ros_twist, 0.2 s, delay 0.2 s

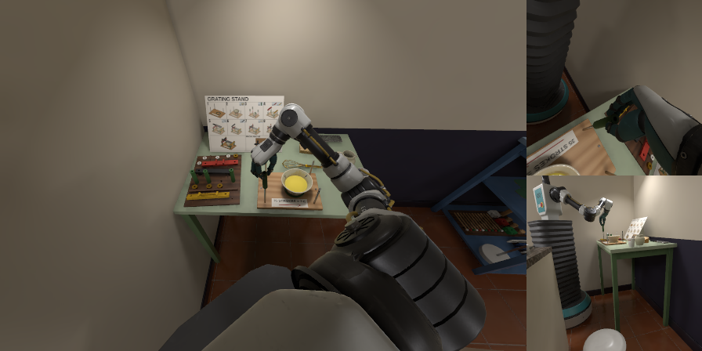R 398 -304 1066, 0 0 -100, 13 99 0, 11, tips 15 32 124, 24 57 125, 7 60 126, -10 43 56, -22 42 51. Base. Head -36 49. Camera 54 -51 1548, 53 -38 -75, -59 -81 0

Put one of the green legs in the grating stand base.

twist: {linear: {x: -0.001, y: 0.003, z: -0.159}, angular: {x: 0.00, y: 0.00, z: 0.00}}
gripper: {position: 0.000}
thumb: {thumb_x: 0.003, thumb_y: 0.002, thumb_z: 0.000}
index: {index_x: -0.003, index_y: -0.004, index_z: -0.005}
middle: {middle_x: 0.000, middle_y: 0.000, middle_z: 0.000}
ring: {ring_x: 0.000, ring_y: 0.000, ring_z: 0.000}
little: {little_x: 0.000, little_y: 0.000, little_z: 0.000}
cmd_vel: {linear: {x: 0.000, y: 0.000}, angular: {z: 0.00}}
head: {pan: 0.00, tilt: 0.00}
